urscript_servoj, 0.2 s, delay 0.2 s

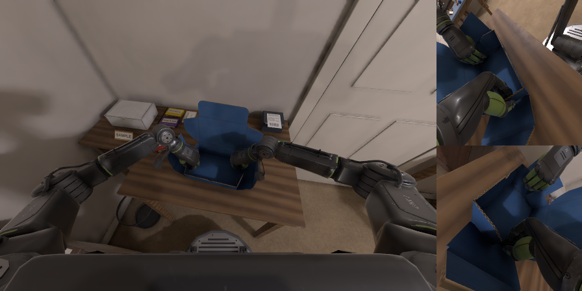R joints 53 41 -80 101 61 -51 -22, 442 -105 795, 15 -18 -97, 21 97 -15, 0, tips 16 39 124, 22 51 124, 5 51 125, -12 51 120, -27 49 109. L joints 47 38 -62 95 75 -72 -56, 436 136 813, 12 19 -97, 17 96 21, 0, tips 15 -39 123, 21 -52 124, 4 -52 125, -13 -51 122, -28 -52 109. Torso joints 450. Base. Head 0 52. Camera 97 1 1411, 61 0 -79, 0 -100 0
servoj([0.9325, 0.7174, -1.3974, 1.7583, 1.0661, -0.8878, -0.3924]) # right
rq_move(255) # right
set_thumb([0.016, 0.039, 0.124]) # right
set_index([0.022, 0.051, 0.124]) # right
set_middle([0.005, 0.051, 0.125]) # right
set_ring([-0.012, 0.051, 0.120]) # right
set_little([-0.027, 0.049, 0.109]) # right
servoj([0.8163, 0.6677, -1.0899, 1.6534, 1.3075, -1.2600, -0.9852]) # left
rq_move(255) # left
set_thumb([0.015, -0.039, 0.123]) # left
set_index([0.021, -0.052, 0.124]) # left
set_middle([0.004, -0.052, 0.125]) # left
set_ring([-0.013, -0.051, 0.122]) # left
set_little([-0.028, -0.052, 0.109]) # left
set_torso([0.450])
set_base([0.000, 0.000, 0.0000])
set_head([-0.0014, 0.9092])

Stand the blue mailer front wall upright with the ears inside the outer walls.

servoj([0.9291, 0.7143, -1.3999, 1.7479, 1.0751, -0.8877, -0.3960]) # right
set_thumb([0.023, 0.074, 0.105]) # right
set_index([0.019, 0.034, 0.115]) # right
set_middle([0.005, 0.043, 0.122]) # right
set_ring([-0.012, 0.050, 0.120]) # right
set_little([-0.028, 0.050, 0.109]) # right
servoj([0.8136, 0.6176, -1.1013, 1.5625, 1.2910, -1.2307, -1.0282]) # left
set_thumb([0.018, -0.062, 0.113]) # left
set_index([0.020, -0.044, 0.120]) # left
set_middle([0.005, -0.046, 0.121]) # left
set_ring([-0.012, -0.046, 0.120]) # left
set_base([0.000, 0.000, -0.0003])
